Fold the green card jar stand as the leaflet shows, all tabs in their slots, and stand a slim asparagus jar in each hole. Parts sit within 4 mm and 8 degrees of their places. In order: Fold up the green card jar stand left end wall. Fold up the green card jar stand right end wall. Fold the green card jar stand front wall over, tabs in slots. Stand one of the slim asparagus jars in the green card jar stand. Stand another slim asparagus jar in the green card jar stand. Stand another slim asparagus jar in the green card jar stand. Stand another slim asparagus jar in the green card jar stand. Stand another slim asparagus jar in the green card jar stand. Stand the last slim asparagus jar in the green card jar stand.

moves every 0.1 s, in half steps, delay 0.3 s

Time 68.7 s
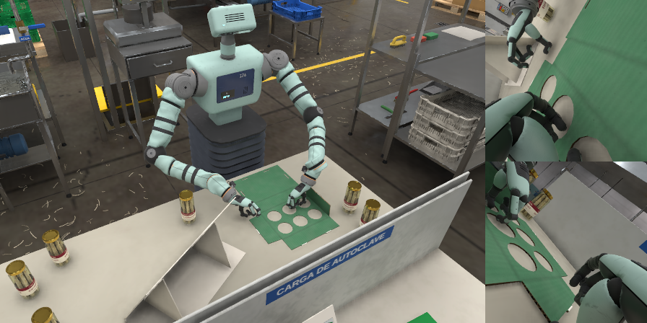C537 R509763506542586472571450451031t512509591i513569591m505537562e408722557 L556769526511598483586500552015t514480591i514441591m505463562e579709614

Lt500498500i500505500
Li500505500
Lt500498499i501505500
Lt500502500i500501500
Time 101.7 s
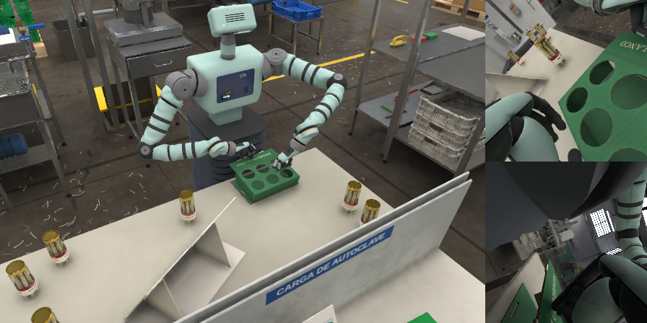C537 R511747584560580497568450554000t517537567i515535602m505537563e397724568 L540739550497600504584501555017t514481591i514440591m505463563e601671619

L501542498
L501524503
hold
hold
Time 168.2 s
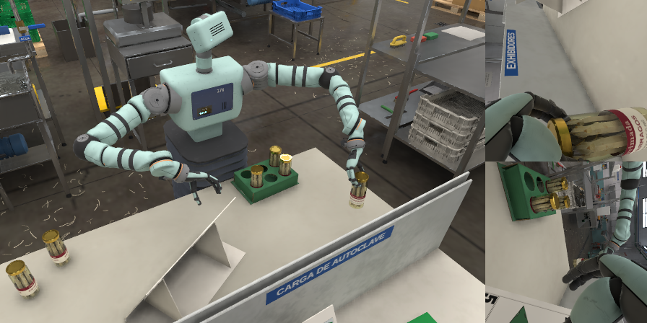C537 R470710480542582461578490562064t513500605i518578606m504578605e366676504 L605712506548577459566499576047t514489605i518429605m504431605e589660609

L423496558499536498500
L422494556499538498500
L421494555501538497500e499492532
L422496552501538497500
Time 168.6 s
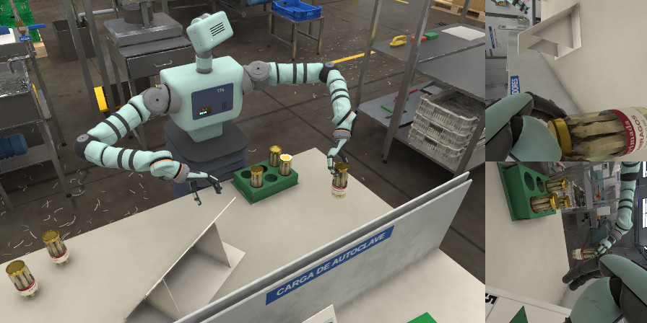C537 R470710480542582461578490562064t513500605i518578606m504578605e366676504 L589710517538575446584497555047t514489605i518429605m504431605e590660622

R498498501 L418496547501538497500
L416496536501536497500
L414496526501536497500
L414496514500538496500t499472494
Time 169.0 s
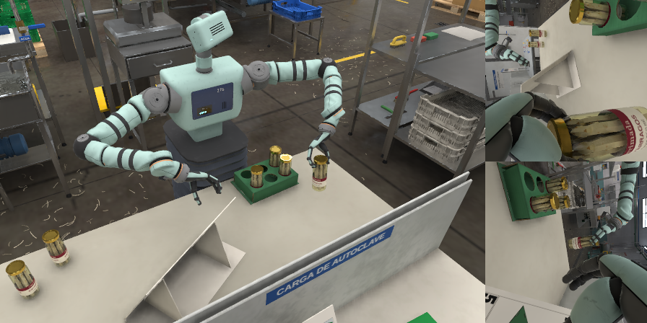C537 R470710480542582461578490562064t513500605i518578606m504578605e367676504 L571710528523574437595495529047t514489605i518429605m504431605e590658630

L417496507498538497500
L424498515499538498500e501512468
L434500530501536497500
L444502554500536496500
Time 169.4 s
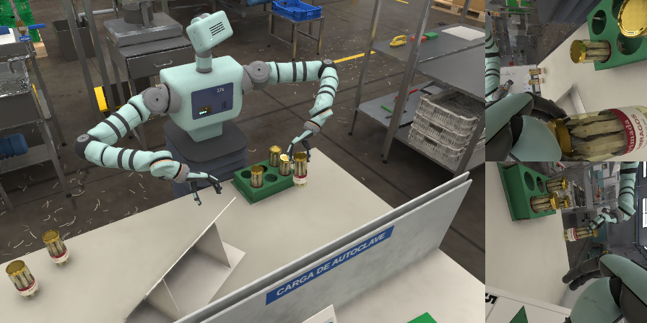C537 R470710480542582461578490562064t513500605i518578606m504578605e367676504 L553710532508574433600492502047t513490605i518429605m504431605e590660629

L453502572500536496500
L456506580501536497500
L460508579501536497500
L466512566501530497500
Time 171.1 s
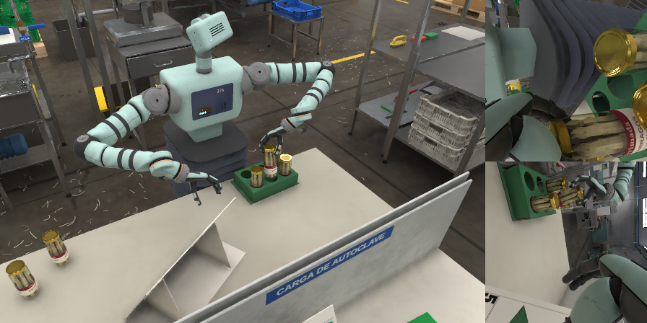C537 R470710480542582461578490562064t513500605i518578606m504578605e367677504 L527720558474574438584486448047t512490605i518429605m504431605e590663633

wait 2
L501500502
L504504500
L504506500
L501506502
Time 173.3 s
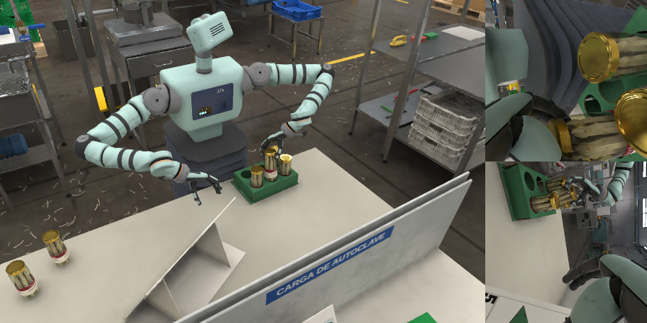C537 R470710480542582461578490562064t513500605i518578606m504578605e367676504 L528726559474574438584486448047t513490604i518429605m504431605e590666634

L507532484518500505500
L502530489517500504500
L500524496511500502500
L500516500506500501500
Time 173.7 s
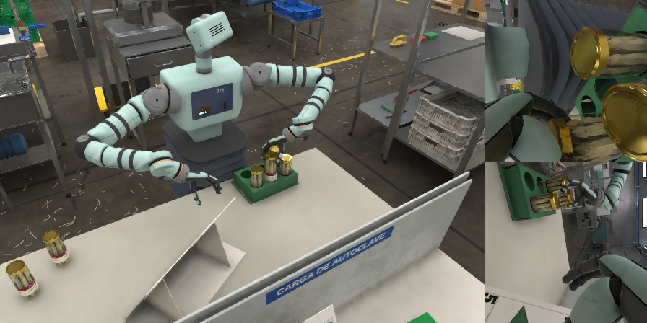C537 R470710480542582461578490562064t513500605i518578606m504578605e367677504 L529730557472578444584493447047t513490604i518429605m504431605e590670629

L499508503
L500502504
L499498503
hold
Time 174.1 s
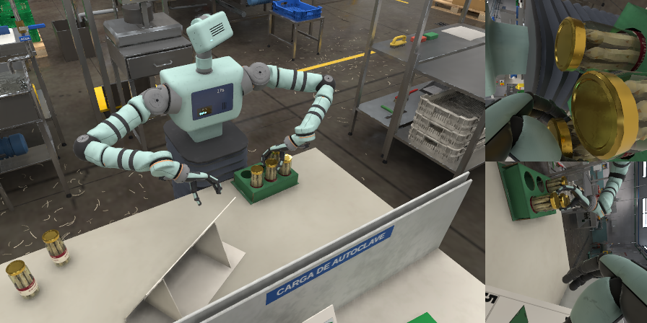C537 R470710479542582461578490562064t513500605i518578606m504578605e367676504 L529737555469582452584500446047t513490604i518429605m504431605e590675624

hold
L499498503t501477496i500514499m500508499
L499502503t500491499i500505500m500503499
L499502503t500501500i500499500m500499500
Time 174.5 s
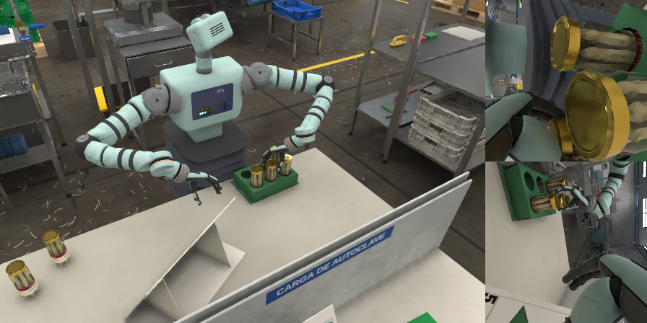C537 R470710480542582461578490562064t513500605i518578606m504578605e367676504 L529738555469582452584500446047t513490604i518429605m504431605e589676624

Li500499500
Lt501501500i500498500m500498500
Lt501501500i500498500m500497500
Lt501505500i500495500m500495500
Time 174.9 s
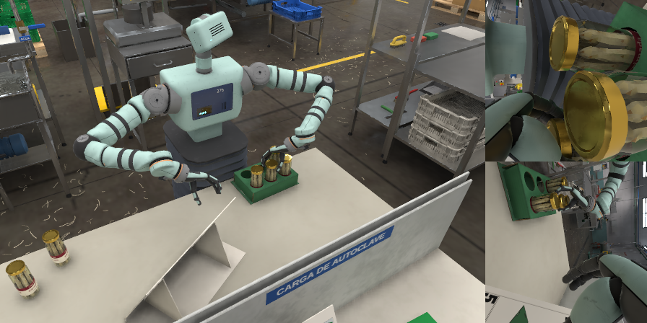C537 R470710480542582461578490562064t513500605i518578606m504578605e367676504 L529738555469582452584500446049t513491604i518429605m503430605e589676624

Lt500510500i500492500m500492500
Lt500507500i500494500m500495500
Lt500503500i500499500
R491498496500504500500t500496500i500504500m500504500 L499490503
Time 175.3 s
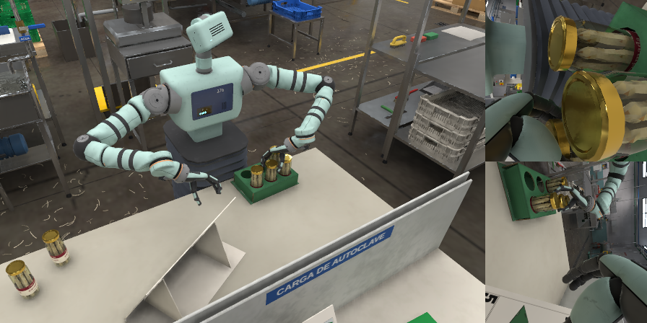C537 R470710480542582461578490562064t513500605i518578606m504578605e367677504 L529738555469582452584500446054t513493604i518426605m503427605e589676624

R462502474500518500500t500494500i500506500m500507500 L502464506500498500500t500499500
R437504452500530500500m500506500 L504436507500496500500e505454511
R424506444501536502500 L506418506501490502500
R422508443501536502500 L509414504499482503500
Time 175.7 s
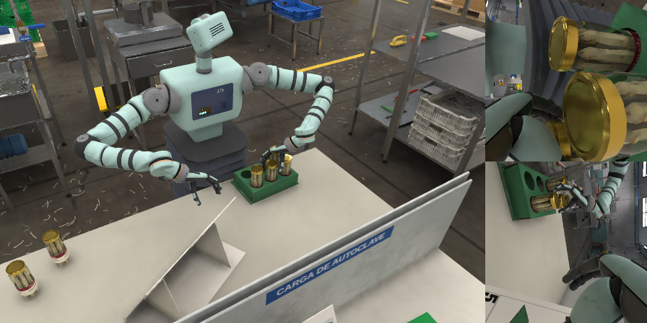C537 R470710479541582460578490561066t513500605i518578606m504578605e366676505 L529738555469582452584500447065t513500605i518421605m503422605e589676624

R423508442499536503500 L517416501499474503500
R425506441499538503500 L531422497500468504500
R425506441499538503500 L552438493502466506500
R423506442499536503500 L569460490500464504500
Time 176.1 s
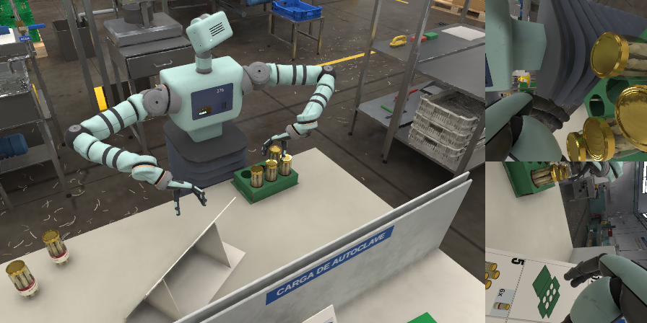C537 R454712466530583452591490540077t513494604i518584606m504584605e358670511 L531722556473582449589501454065t513499605i518422605m503422605e590665630

R423506442499536503500 L585480484500462504500
R423506442501538502500 L595492482500464504500
R424506444501538502500 L600498482499464503500
R423508449499536503500 L600498482499462503500
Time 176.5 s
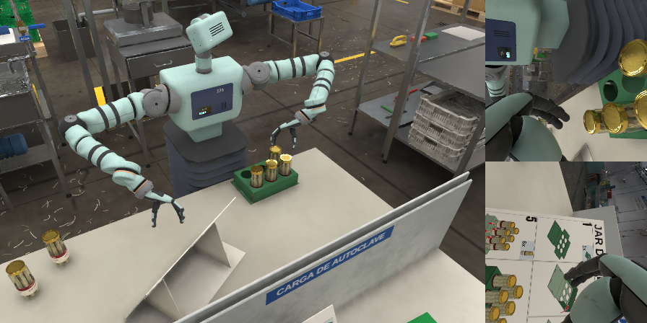C537 R437714452514583446599491513077t513494604i518584606m504584605e353663516 L542709555485582444598503478065t513499605i518422605m503422605e588654640

R419506466499536503500 L600498482499462503500
R416506487500538504500 L600502482499462503500
R411506509500538504500 L596510484499462503500
R411506523499538503500 L585514484501466502500
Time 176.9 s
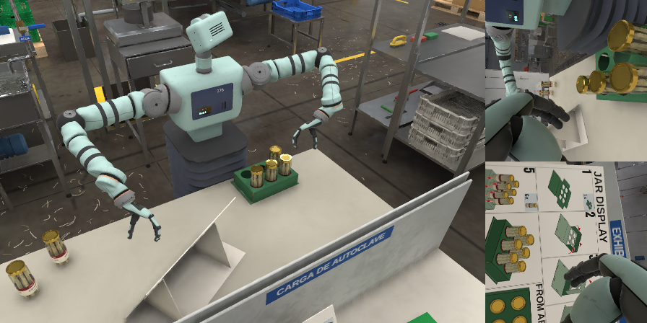C537 R420717439498584445599493485077t513494604i518584606m504584605e352660517 L565708551498582442600507506065t513499605i518422605m503422605e586652645

R415506530499536503500 L550508492500480500500
R420506531501532502500
R419506532501532502500
R413506534501536502500
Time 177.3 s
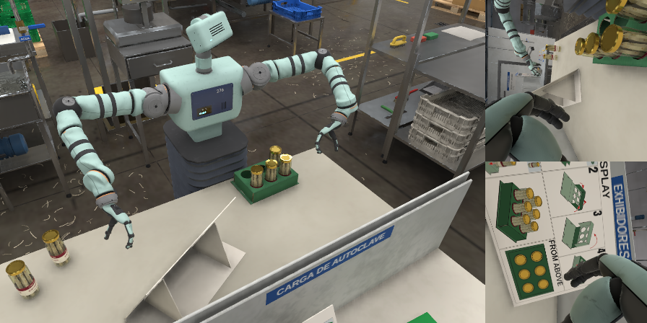C537 R400719439481584449590495457077t513494604i518584606m504584605e351648523 L586710547511582444594510533065t513499605i518422605m503422605e586654645

R406506535500538500500
R406508535501538502500
R406508535501538502500 L499498503
R406508535501538502500
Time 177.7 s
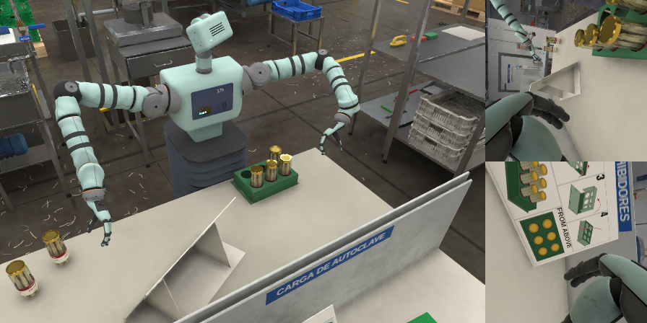C537 R381721445467584456577496436077t513494605i518584606m504584605e352636527 L588710547513582444593510535065t513499605i518422605m503422605e586654645

R408508534500538504500
R410508533500536504500
R438502522501524502500
R478498509
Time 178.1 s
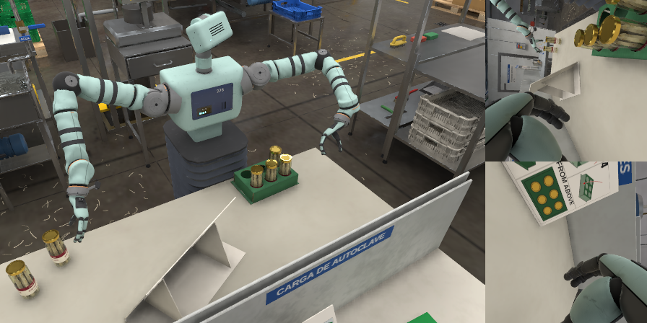C537 R360723452456584467555497417077t513494605i518584606m504584605e352631532 L588710547513582444593510535065t513499605i518422605m503422605e586654645

hold
hold
hold
R499498503
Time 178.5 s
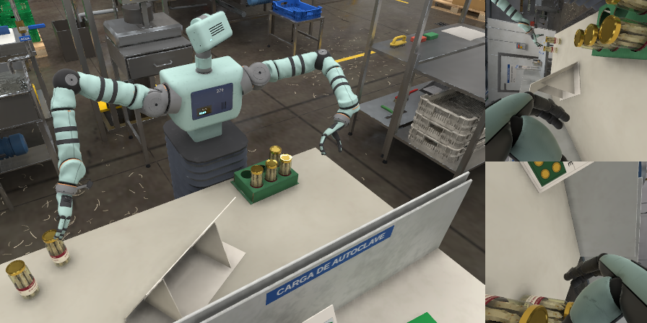C537 R347724456450583476540498408077t513494605i518584606m504584605e352630533 L588710547513582444593510535065t513499605i518422605m503422605e586654645

R493506504t500505500i500497500m500495500
R478522507i500496500
R467536507m500495500
R467540504t499504500i500497500m500495500
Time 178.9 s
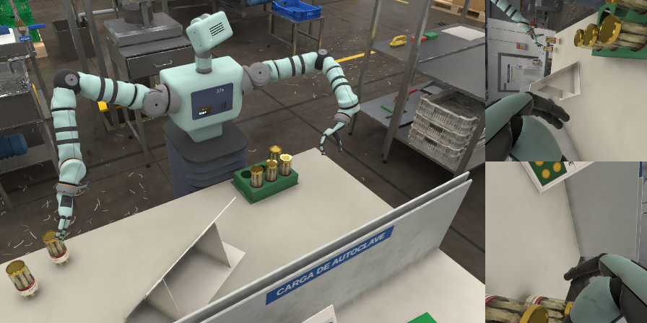C537 R347724456450583476540498408077t513495605i518584606m504584605e352630533 L588710547513582444593510535065t513499605i518422605m503422605e586654645

R471538499t499504500i500497500m500495500
R475536494t500505500m500495500
R481530496t500504500i500497500m500495500
R490514499t500504500i500497500m500495500
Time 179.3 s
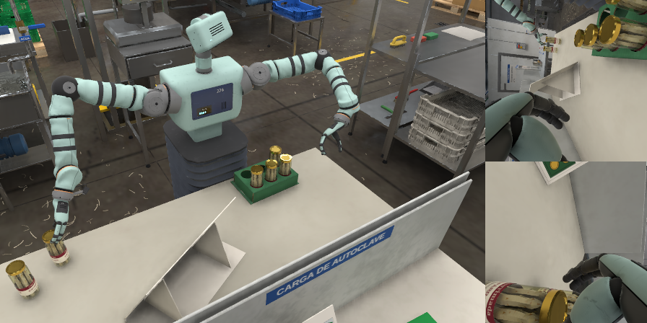C537 R340733457450583476540498408065t513500605i518579606m504578605e350635531 L588710547513582444593510535065t513499605i518422605m503422605e586654645

Rt500504500m500495500
Rt500504500i500497500m500495500
Rt500504500i500497500m499500500
Rt500500499m500501500
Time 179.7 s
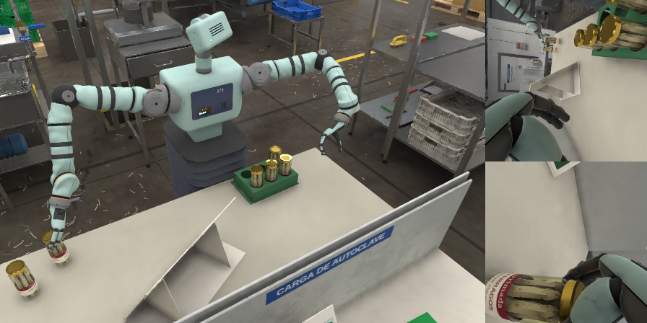C537 R337738456450583476540498408056t513505605i518575606m504572605e349641528 L588710547513582444593510535065t513499605i518422605m503422605e586654645

Rt500499500i500497500
Rt500503500i500499500m500498500
Rt501514499i500493499m500494499
Rt501525497i500486499m500491499
Rt502528495i499483498m500490498
Rt502528494i499482498m500488498
Rt502528494i499481498
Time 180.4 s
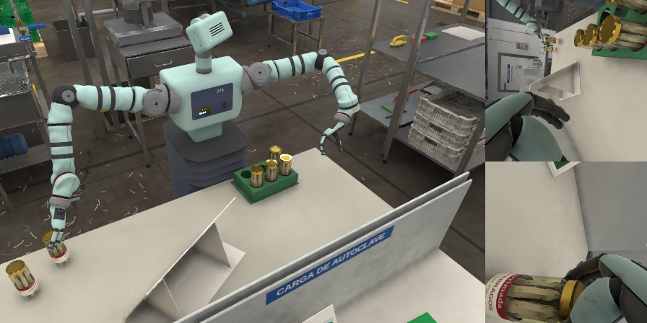C537 R337738456450583476540498408050t513509604i518572605m503571605e349641528 L588710547513582444593510535065t513499605i518422605m503422605e586654645

R503496501
R504496502
hold
hold
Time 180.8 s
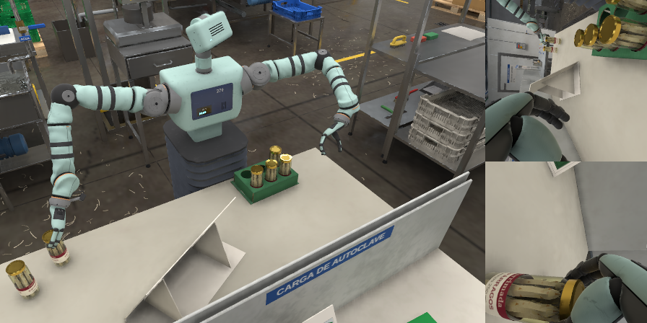C537 R337738456450583476540498408048t512510605i517571605m503570605e349641528 L588710547513582444593510535065t513499605i518422605m503422605e586654645

R514474510498496501500
R532454520497490499500
R551452536499482498500
R569458546499474498500
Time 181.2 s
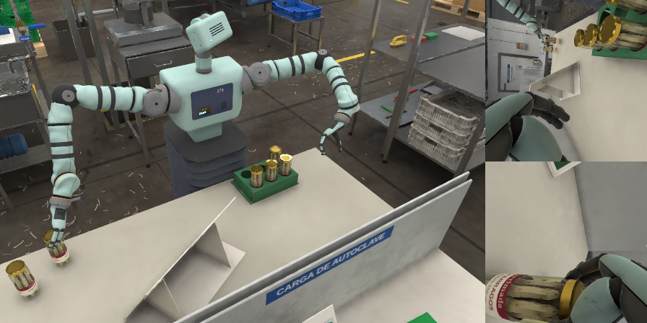C537 R338738456450583476540498409048t513510605i517571606m503569605e349641528 L588710547513582444593510535065t513499605i518422605m503422605e586654645

R584464546498470497500
R590472542498468497500
R594474528498466497500
R598472516498466497500
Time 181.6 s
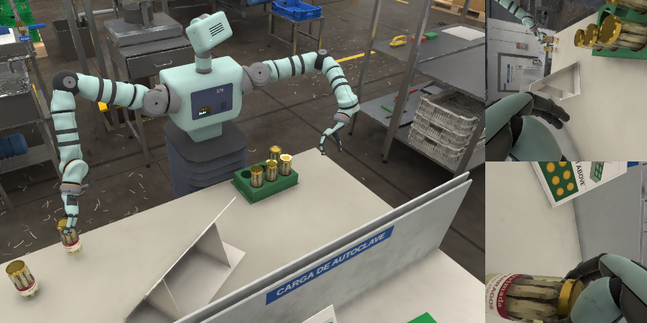C537 R351729463455583467554497416048t513510605i517571606m503569605e351631534 L588710547513582444593510535065t513499605i518422605m503422605e586654645

R601470507498464497500
R600470501498464497500
R602470500498466497500
R604472500498466497500
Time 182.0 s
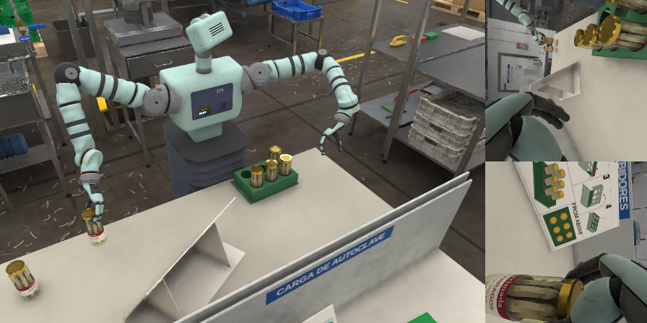C537 R372724469466583456573494432048t513510605i517571606m503569605e352626539 L588710547513582444593510535065t513499605i518422605m503422605e586654645

R605476502498466497500t500528494
R605480505498466497500
R605480505498466497500
R606480504498464497500
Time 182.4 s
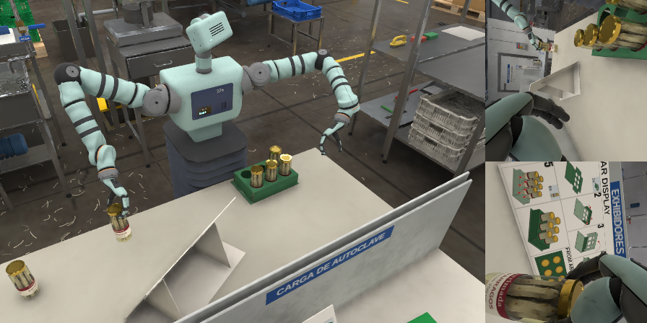C537 R395719469480583448588492453048t514510605i517571606m503569605e352626537 L588710547513582444593510535065t513499605i518422605m503422605e586654645

R605480502498464497500
R601482503497466495500
R579484505497474495500e495548470
R555486505498482497500e481566481
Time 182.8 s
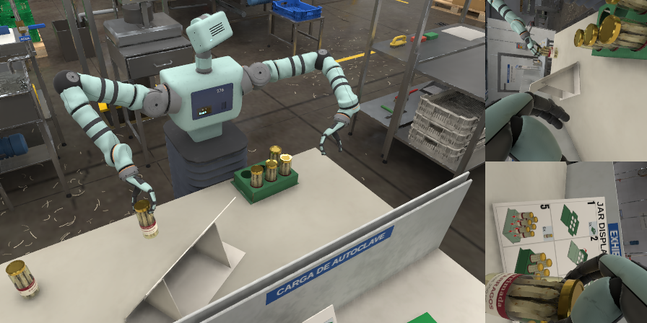C537 R418716470495583444597491478048t513510605i517571606m503569605e354630531 L588710547513582444593510535065t513499605i518422605m503422605e586654645

R543486504498486497500t499528494m501489498e471584492
R539486506498486497500e477582491
R545488512499484498500e491572482
R568486526498474497500e505572471
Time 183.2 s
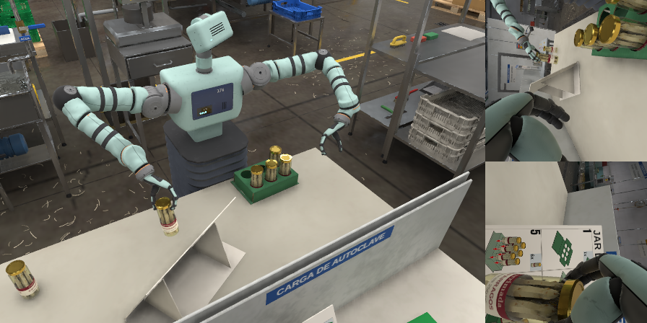C537 R435713471506582443599489495048t513510605i517571606m503569605e352641524 L588710547513582444593510535065t513499605i518422605m503422605e586654645

R582486540498468497500e517570463
R586484554496466498500e527556460
R583482564496466498500e535552459
R579482569498466497500
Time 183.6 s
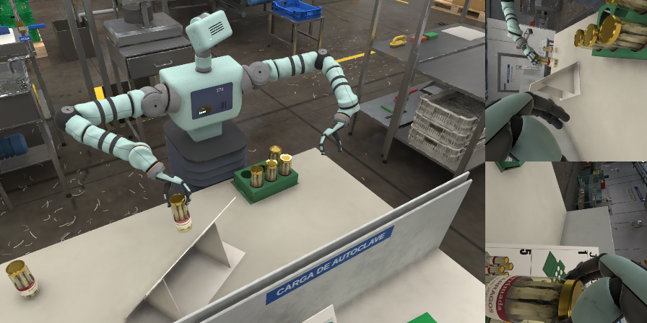C537 R447712475517581444599487511048t511510605i518571606m504570606e350658520 L588711547513582444593510535065t513499605i518422605m503422605e586654644

R577484570498466497500t502528493
R579484569498466497500
R579484566500466496500
R579486566500466496500
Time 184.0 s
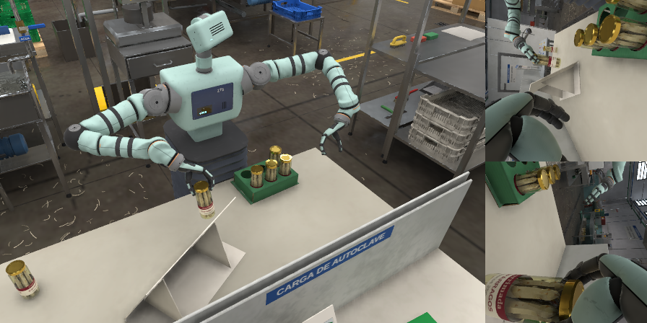C537 R466709489532580448592487536048t511510605i518571606m504570606e358671511 L588710547513582444593510535065t513499605i518422605m503422605e586654645

R578484567498466497500
R576482568498468497500
R573484570501468497500
R563482574498466497500
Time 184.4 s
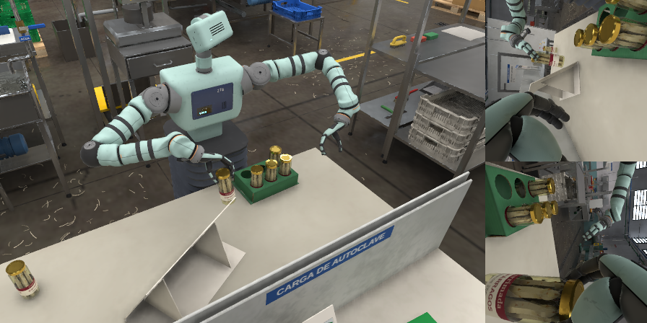C537 R484707504546578457580486559048t512510604i518571606m504570606e372681501 L588711547513582444593510535065t513499605i518422605m503422605e586654645

R554480582498466497500e583516478
R542480589500468496500
R533478593500468496500
R529476595499466498500
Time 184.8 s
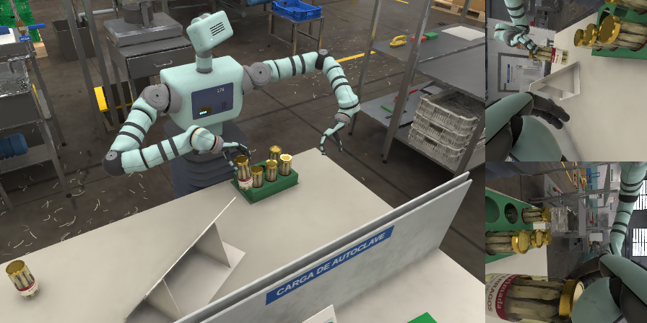C537 R500704521556577469562486578048t512510604i518571606m504570606e392686494 L588711547513582444593510535065t513499605i518422605m503422605e586654645

R529476598499466498500t503528494
R529476598501468497500
R526478594500468496500
R523486585498470497500
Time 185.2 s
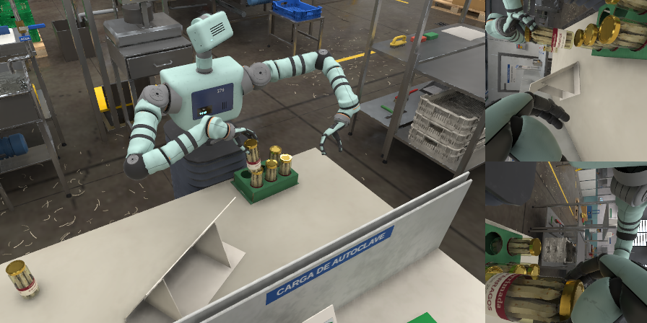C537 R508700542563576483540487591048t512510604i518571606m504570606e410687491 L588710547513582444593510535065t513499605i518422605m503422605e586654645

R516502570499476498500e563516517
R510530550502482499500e536538523
R505552530502490499500
R500566514501496497500
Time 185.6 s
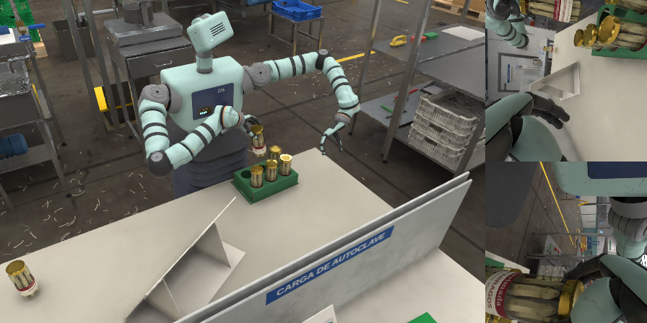C537 R514698563567574498517488598048t514510604i518571606m504569606e429685493 L588711547513582444593510535065t513499605i518422605m503422605e586654645

R495572503
R496562500
R496542500
R497518502
